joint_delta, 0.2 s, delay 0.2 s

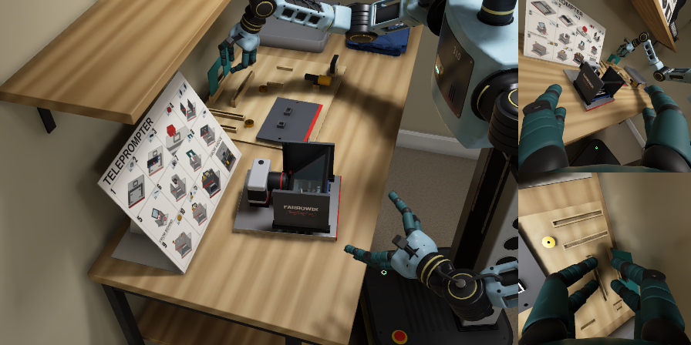R joints 38 41 -18 90 36 -92 49, 596 -384 175, 42 -12 -90, 71 -58 41, 17, tips 19 -17 131, 19 16 131, -19 16 131, -19 -17 131. L joints 87 124 -120 125 -13 54 -172, 314 292 214, 48 -85 -20, -68 -51 53, 112, tips 19 66 131, 19 -66 131, -19 -66 131, -19 66 131. Torso joints 703. Base. Camera 521 958 1024, 1 -72 -69, -100 3 -5

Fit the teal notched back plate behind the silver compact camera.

R550535484350519589288501t500500500i500500500m500500500r500500500 Li500500500r500499500 B500500500
